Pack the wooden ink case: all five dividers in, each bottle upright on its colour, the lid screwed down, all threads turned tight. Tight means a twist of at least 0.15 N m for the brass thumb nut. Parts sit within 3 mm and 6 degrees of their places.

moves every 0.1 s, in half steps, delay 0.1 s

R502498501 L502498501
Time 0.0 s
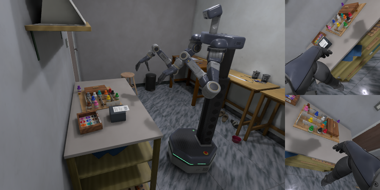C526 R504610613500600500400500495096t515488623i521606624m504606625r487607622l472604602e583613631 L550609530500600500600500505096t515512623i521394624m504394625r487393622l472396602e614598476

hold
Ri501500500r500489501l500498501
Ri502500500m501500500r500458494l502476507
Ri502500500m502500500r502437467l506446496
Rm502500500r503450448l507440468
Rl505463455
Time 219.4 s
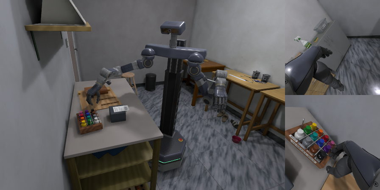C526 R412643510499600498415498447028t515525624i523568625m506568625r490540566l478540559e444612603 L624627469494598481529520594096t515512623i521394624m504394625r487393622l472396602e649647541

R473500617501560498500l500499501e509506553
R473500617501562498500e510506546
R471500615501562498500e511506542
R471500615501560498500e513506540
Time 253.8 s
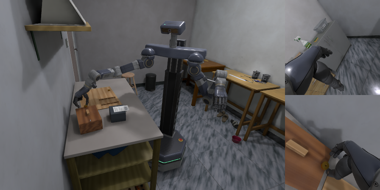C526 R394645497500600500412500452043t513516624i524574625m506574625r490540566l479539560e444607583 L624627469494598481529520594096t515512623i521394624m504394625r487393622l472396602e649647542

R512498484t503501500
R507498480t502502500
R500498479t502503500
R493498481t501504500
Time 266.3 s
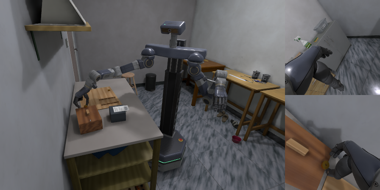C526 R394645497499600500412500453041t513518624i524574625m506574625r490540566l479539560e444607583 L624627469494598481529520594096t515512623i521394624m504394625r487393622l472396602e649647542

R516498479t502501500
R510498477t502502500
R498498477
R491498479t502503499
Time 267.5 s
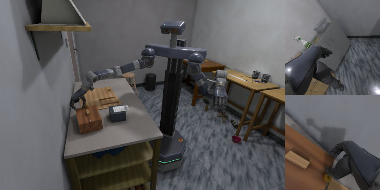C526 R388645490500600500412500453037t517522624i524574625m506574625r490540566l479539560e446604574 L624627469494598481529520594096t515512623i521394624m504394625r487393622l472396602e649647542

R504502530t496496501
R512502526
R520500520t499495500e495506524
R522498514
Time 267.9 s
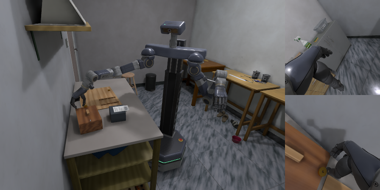C526 R389645496500600501412500453039t513519625i524574625m506574625r490540566l479539560e444606581 L624627469494598481529520594096t515512623i521394624m504394625r487393622l472396602e649647542

R523498507t502500500
R526500501
R522498493t502502500
R519498487
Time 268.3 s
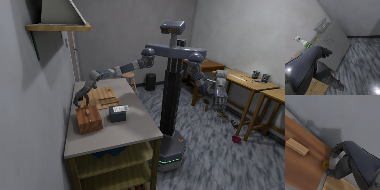C526 R394646497499600500412500453041t514518625i524574625m506574625r490540566l479539560e444608583 L624627469494598481529520594096t515512623i521394624m504394625r487393622l472396602e648647542

R514498491
R507498495
Rt502502499
hold
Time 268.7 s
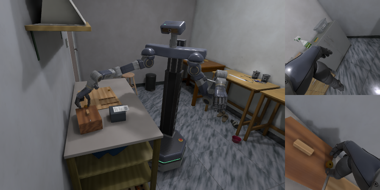C526 R396645495500600501412500452041t515518625i524574625m506574625r490540566l479539560e445608582 L624627469494598481529520594096t515512623i521394624m504394625r487393622l472396602e648647542

hold
R500496494498500499500t501503500
R497494485
R494494479t500503500
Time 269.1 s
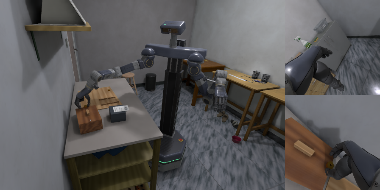C526 R396645493500600500412500452042t515517624i524574625m506574625r490540566l479539560e445607580 L624627469494598481529520594096t515512623i521394624m504394625r487393622l472396602e648647542

R492496482t500505500
R488498487
R481500491t500507499
R477500499
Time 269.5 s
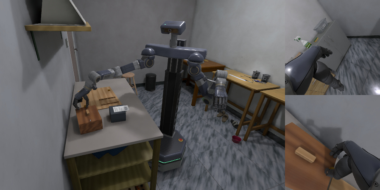C526 R394645489501600500412500452041t517518625i524574625m506574625r490540566l479539560e446605575 L625627469494598481529520594096t515512623i521394624m504394625r487393622l472396602e648647542

R478498507t498506499
R481498513t497504500
R481498518t495501500
R487500524t494499500
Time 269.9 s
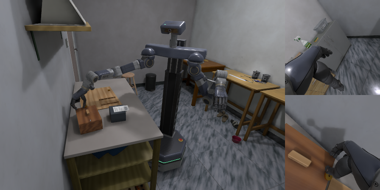C526 R390645490500600500412500452034t518525624i524574625m506574625r490540566l479539560e446604575 L624627469494598481529520594096t515512623i521394624m504394625r487393622l472396602e648647542

R493500526t495497500
R503502524500500500500t497495500
R509500521t497493501
R515498516t499494501e494502519
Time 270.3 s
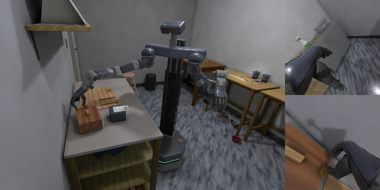C526 R389645495500600500412500453035t512524623i524574625m506574625r490540566l479539560e445606579 L624627469494598481529520594096t515512623i521394624m504394625r487393622l472396602e648647542

R518500513t500493501
R520498507t502495501
R521500500
R519498493t503498500
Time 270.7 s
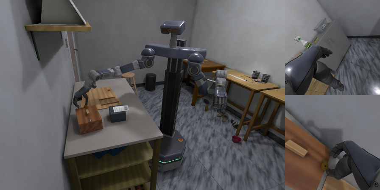C526 R393645497500600500412500453042t512517625i524574625m506574625r490540566l479539560e444607582 L624627469494598481529520594096t515512623i521394624m504394625r487393622l472396602e649647542

R518498489t503500500
R514498483t503501500
R510498482t503503500
R500498482
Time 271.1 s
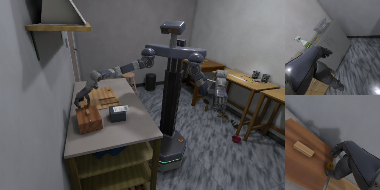C526 R396645493500600500412500453043t515516625i524574625m506574625r490540566l479539560e445607580 L624627469494598481529520594096t515512623i521394624m504394625r487393622l472396602e649647542

R493498481t501503499
R488498484t500504499
R482498490t499504499
R479498497
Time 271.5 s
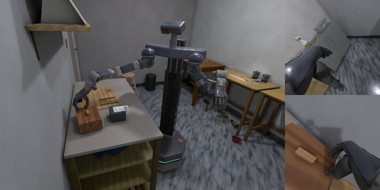C526 R394645489500600500412500453040t517519624i524574625m506574625r490540566l479539560e446605575 L624627469494598481529520594096t515512623i521394624m504394625r487393622l472396602e649647542

R478498504t498503500
R478500513t497502500
R480500520t496501500
R486500525t495499500
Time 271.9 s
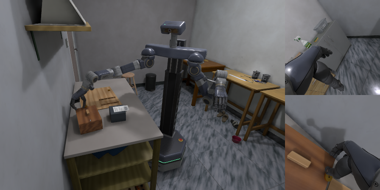C526 R389645490500600500412500453036t518523624i524574625m506574625r490540566l479539560e446604574 L625627469494598481529520594096t515512623i521394624m504394625r487393622l472396602e649647542

R495500527
R503500527t497496501
R510500525
R517498517t499496500e495502524
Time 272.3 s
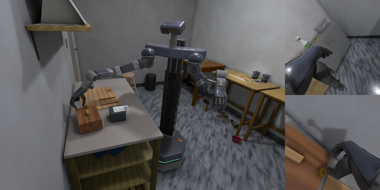C526 R389645496500600500412500453038t513521624i524574625m506574625r490540566l479539560e445606579 L624627469494598481529520594096t515512623i521394624m504394625r487393622l472396602e649647542

R521500513t501497500e496502520
R523498507t502499500
R524500500
R521498494t502501500
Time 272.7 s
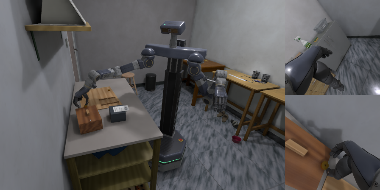C526 R394645497500600500412500453041t513518624i524574625m506574625r490540566l479539560e444607583 L624627469494598481529520594096t515512623i521394624m504394625r487393622l472396602e649647542

R519498487t503501500
R514498481
R508498478
R501498477t502503500
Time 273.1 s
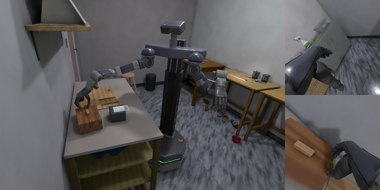C526 R396645493500600500412500452041t515518625i524574625m506574625r490540566l479539560e445607580 L624627469494598481529520594096t515512623i521394624m504394625r487393622l472396602e649647542

R493498481
R485498484
R481498489t499501500
R479498497
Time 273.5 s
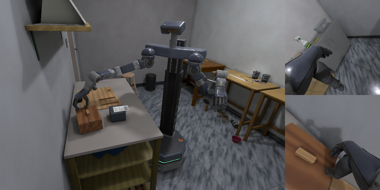C526 R394645489500600500412500453039t517520625i524574625m506574625r490540566l479539560e446605575 L624627469494598481529520594096t515512623i521394624m504394625r487393622l472396602e649647542

R476498503
R477498512t497501499
R480500520
R485500527t495500499
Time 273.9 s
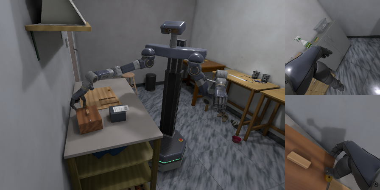C526 R389645490500600500412500453037t518522624i524574625m506574625r490540566l479539560e446604574 L625627469494598481529520594096t515512623i521394624m504394625r487393622l472396602e649647542

R492500530t495498500
R505500528
R512498523t498497501
R518498519
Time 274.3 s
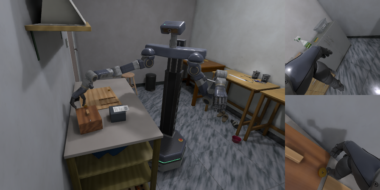C526 R389645496500600500412500453039t513520624i524574625m506574625r490540566l479539560e445606579 L624627469494598481529520594096t515512623i521394624m504394625r487393622l472396602e649647542

R521500516t501499500
R525500508t502500500e497502516
R524498500t502500500
R522498493
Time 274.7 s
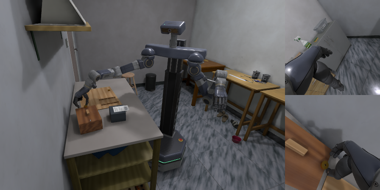C526 R393645497500600500412500453040t514519624i524574625m506574625r490540566l479539560e444607583 L624627469494598481529520594096t515512623i521394624m504394625r487393622l472396602e649647542

R520498486t502500500
R514498481t502501500
R507498477
R500498476
